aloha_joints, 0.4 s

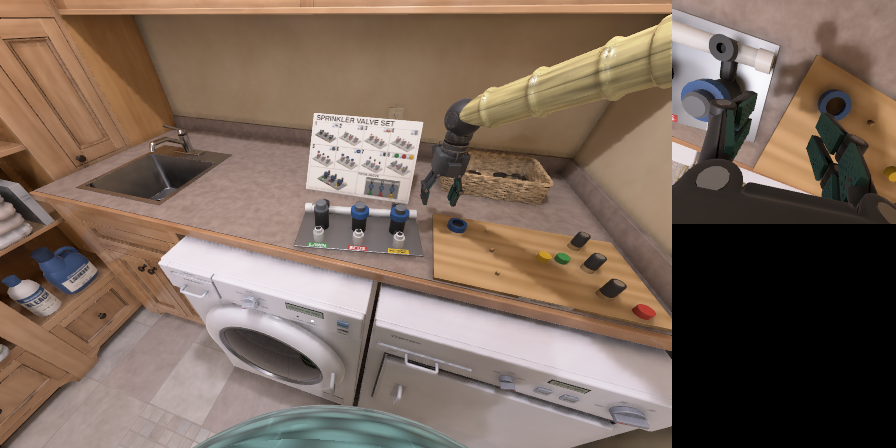R joints 140 27 26 96 -43 -60 31, 782 -241 139, 0 0 -100, 0 -100 0, 70. Torso joints 660. Base. Camera 135 8 558, 76 7 -65, 10 -100 0
[2.438, 0.465, 0.462, 1.679, -0.752, -1.052, 0.541, 0.63, 0.660, 0.000, 0.000, 0.000]

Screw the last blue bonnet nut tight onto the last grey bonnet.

[2.373, 0.580, 0.574, 1.664, -0.890, -1.138, -0.094, 0.63, 0.661, 0.000, 0.000, 0.000]
